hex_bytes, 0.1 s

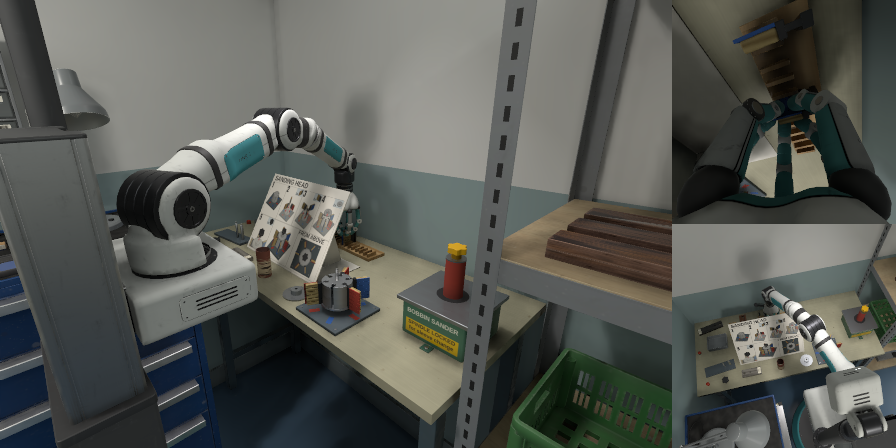R 24 458 1243, 0 100 0, 82 0 -57, 15, tips 0 -13 147, 20 -7 147, 12 17 147, -7 11 148, -17 -6 146. Base. Camera 526, -1 33 95, 100 2 0

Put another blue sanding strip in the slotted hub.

800800800800800800FFE80085E7B37918287A47AF79579884679A78B87E81D797800800800
